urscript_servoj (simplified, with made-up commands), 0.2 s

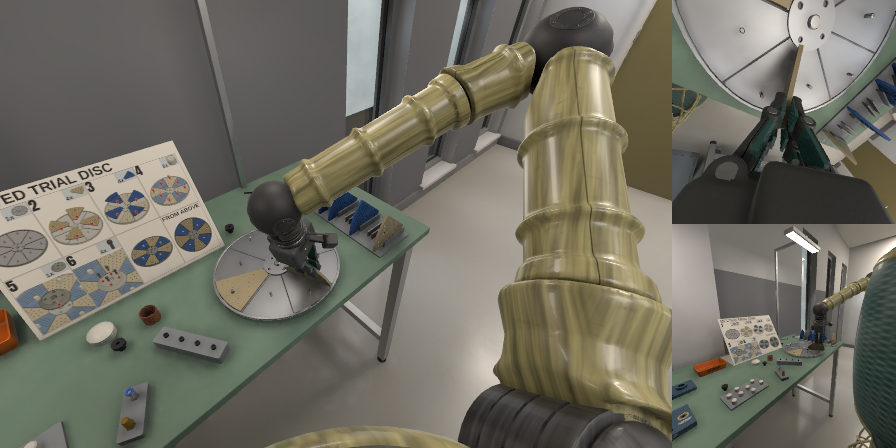R joints 126 48 51 137 -95 -80 48, 546 -225 95, 19 -28 -94, 54 -77 33, 6. Torso joints 605. Base. Head -31 41. Camera 122 -44 612, 65 -39 -65, -52 -86 0
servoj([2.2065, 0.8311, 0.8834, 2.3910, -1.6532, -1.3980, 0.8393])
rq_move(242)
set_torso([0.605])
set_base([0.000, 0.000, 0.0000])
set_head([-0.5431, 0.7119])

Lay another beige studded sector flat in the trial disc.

servoj([2.2049, 0.8324, 0.8817, 2.3906, -1.6559, -1.3965, 0.8382])
rq_move(150)
